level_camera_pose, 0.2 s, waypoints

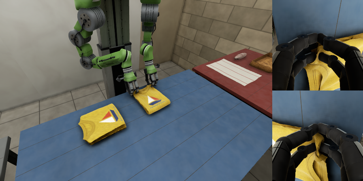R -5 577 615, 24 90 -37, -49 44 75, 0, tips 18 -4 147, 18 5 148, -18 8 145, -18 -8 145. L 140 577 709, 24 90 -37, 49 -44 -75, 0, tips 18 4 146, 18 -5 147, -18 -8 145, -18 8 145. Base. Camera 612, 2 67 74, 100 -2 0
R499644404524590463451544575000t500500500i500500500m500500500r500500500 L535644427524590463549456425000t500500500i500500500m500500500r500500500 B500500500

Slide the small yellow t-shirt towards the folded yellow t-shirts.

R499645403t500529479i500456465m500462474r500537475 L535645427t500470480i500541468m500537474r500463474
